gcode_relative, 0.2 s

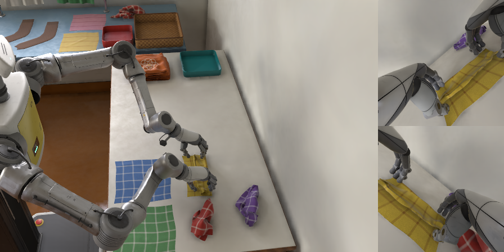R 743 -91 29, 19 2 -98, 98 9 19, 44, tips 14 21 134, 25 81 135, 7 81 135, -11 81 131. L 738 85 28, 19 -3 -98, -97 16 -19, 43, tips 14 -21 134, 25 -80 135, 6 -81 135, -11 -81 131. Base. Camera 537 -1078 1288, 11 73 -68, 99 -13 2

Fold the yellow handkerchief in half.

T1 G91 G1 X-6.3 Y0.3 Z-1.7 A-0.3 B2.3 C-0.5 S43.6
T2 G91 G1 X-5.7 Y0.2 Z-0.7 A0.5 B2.5 C0.1 S43.3
